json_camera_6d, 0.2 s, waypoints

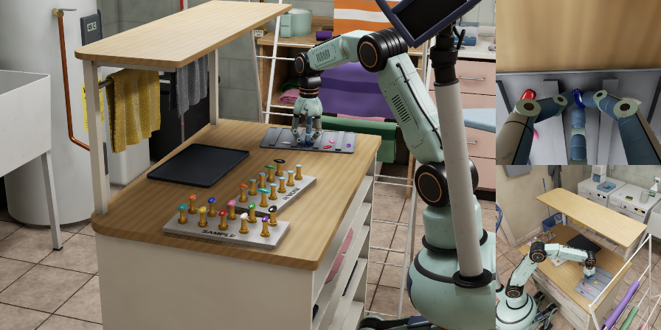R 188 -77 2236, -1 93 36, -73 -25 63, 12, tips 0 -14 147, 12 7 147, -12 7 147. Base. Camera 1600, 0 -93 -36
{"arm": {"position": [0.188, -0.077, 2.236], "rotation": [-0.678, 0.260, -0.687, -0.735, -0.247, 0.632], "gripper": 0.012, "thumb": [0.000, -0.014, 0.147], "index": [0.012, 0.007, 0.147], "middle": [-0.012, 0.007, 0.147]}, "base": [0.000, 0.000, 0.000]}

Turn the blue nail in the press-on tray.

{"arm": {"position": [0.187, -0.077, 2.237], "rotation": [-0.480, 0.312, -0.820, -0.877, -0.177, 0.447], "gripper": 0.011, "thumb": [0.000, -0.014, 0.147], "index": [0.012, 0.006, 0.147], "middle": [-0.012, 0.007, 0.147]}, "base": [0.000, 0.000, 0.000]}
